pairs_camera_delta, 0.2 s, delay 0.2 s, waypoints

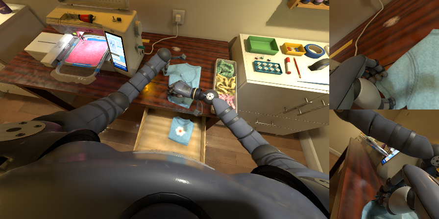R 28 -89 645, -56 8 83, -70 -58 -42, 0, tips 11 40 124, 21 50 126, 1 51 126, -13 47 122, -28 49 109. L 5 -275 767, 0 41 91, 6 91 -41, 44, tips 15 -17 125, 21 -76 125, 4 -76 126, -13 -77 121, -28 -79 110. Base. Camera 802, 0 -42 -91

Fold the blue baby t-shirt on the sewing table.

R: position x=+0 y=+0 z=+0 rotation rx=-0.5 ry=+0.6 rz=-0.2 grip=+1 thumb thumb_x=+9 thumb_y=+37 thumb_z=-20 index index_x=-2 index_y=-22 index_z=-11 middle middle_x=+4 middle_y=-12 middle_z=-7 ring ring_x=+0 ring_y=+1 ring_z=+0 | L: position x=+0 y=+1 z=+2 rotation rx=+0.1 ry=+0.2 rz=+0.5 grip=-9 thumb thumb_x=+1 thumb_y=-5 thumb_z=+0 index index_x=+0 index_y=+5 index_z=+0 middle middle_x=+0 middle_y=+5 middle_z=+0 ring ring_x=+0 ring_y=+5 ring_z=+0 little little_x=+1 little_y=+3 little_z=+0 | base forward=+0 left=+0 turn_left=+0.0
